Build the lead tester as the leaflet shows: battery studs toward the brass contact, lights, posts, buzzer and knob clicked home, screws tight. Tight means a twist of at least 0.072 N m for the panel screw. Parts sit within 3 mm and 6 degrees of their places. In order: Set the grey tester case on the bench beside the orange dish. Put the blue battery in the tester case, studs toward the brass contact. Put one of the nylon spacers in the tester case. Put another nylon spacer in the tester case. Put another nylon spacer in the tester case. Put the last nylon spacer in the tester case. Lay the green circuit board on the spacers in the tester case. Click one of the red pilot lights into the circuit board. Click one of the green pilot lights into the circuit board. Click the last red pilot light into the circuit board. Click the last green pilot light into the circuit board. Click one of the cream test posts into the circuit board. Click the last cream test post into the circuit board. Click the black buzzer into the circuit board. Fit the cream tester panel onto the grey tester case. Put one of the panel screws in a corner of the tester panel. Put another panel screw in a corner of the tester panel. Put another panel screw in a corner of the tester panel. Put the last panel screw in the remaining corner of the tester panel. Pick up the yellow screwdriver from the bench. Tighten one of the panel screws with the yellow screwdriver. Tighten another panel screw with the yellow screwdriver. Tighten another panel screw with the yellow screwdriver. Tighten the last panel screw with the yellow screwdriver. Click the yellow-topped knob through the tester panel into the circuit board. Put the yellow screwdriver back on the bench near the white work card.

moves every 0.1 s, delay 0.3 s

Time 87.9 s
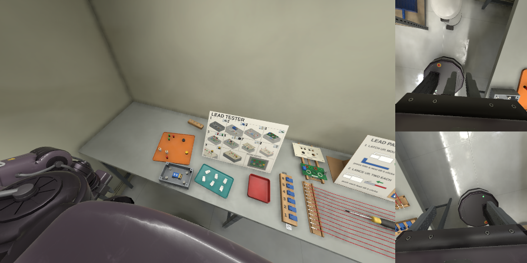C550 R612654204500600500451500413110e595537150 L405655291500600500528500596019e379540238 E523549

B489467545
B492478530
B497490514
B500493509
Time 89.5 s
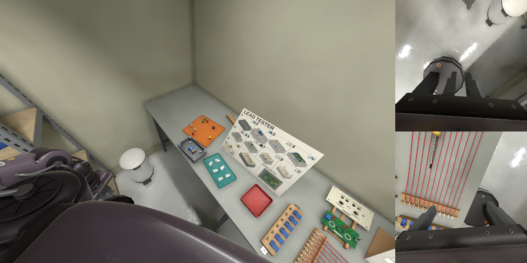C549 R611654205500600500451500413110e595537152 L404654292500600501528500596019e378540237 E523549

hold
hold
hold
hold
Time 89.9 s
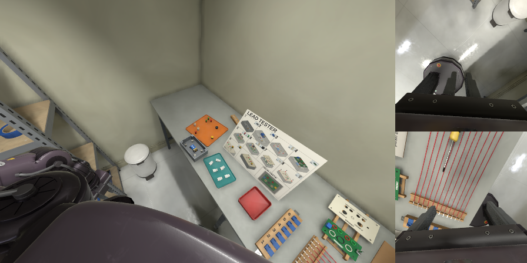C549 R610654205500600500451500413110e592537151 L403654292500600501528500596019e377540239 E523549

L502499499
hold
hold
hold
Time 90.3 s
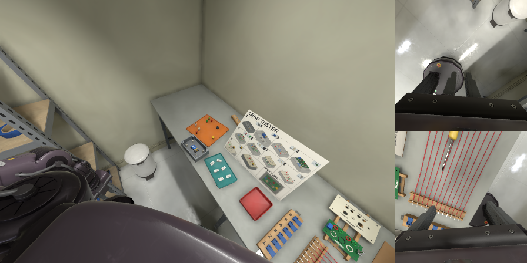C550 R611654205500600500451500413110e594537151 L404654292500600500528500596019e378540239 E523549

E495500
E476499
E446497
E413496
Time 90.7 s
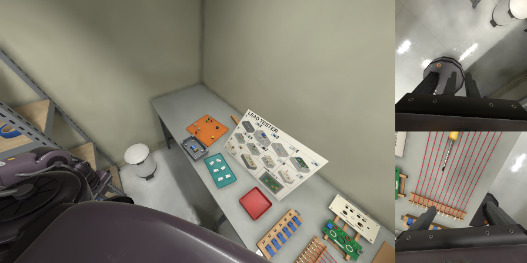C550 R611654205500600500451500413110e594537151 L404654292500600500528500596019e378540239 E523549

E385494
E368494
E364493
E374494
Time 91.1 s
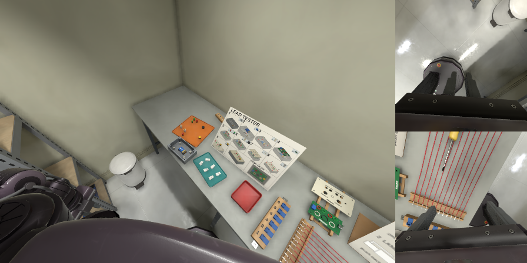C549 R614654234500600500474500403110e610537177 L392655265500600500503500600019e380540208 E508548

E396495
E430497
hold
hold
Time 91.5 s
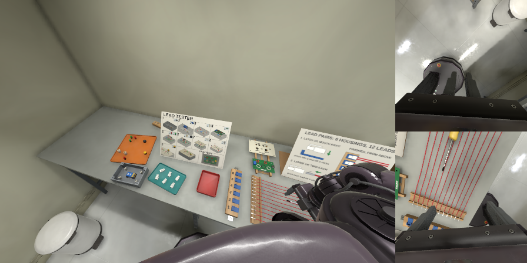C547 R597655290500600500526500403110e622538239 L388655207500600500453500588019e406541151 E479546

hold
hold
hold
hold
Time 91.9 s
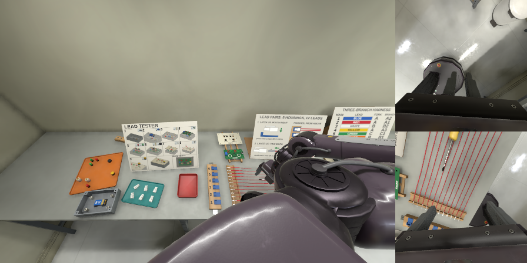C547 R579655311500600500548500412110e616538267 L397655181500600500433500574019e428541131 E465546

hold
R499501504500501500488
R497502509500502500500
R495505518500503500500
R492507527500505500500
R489510536500507500500
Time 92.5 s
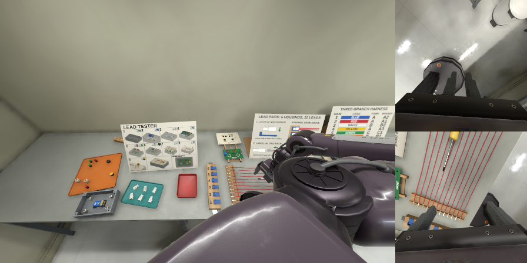C547 R579655313500600500547500412110e616539269 L397655181500600500433500574019e428541131 E465546

R488512543500508500500
R487512546500508500500
R486512546500509500500
R486512546500509500500
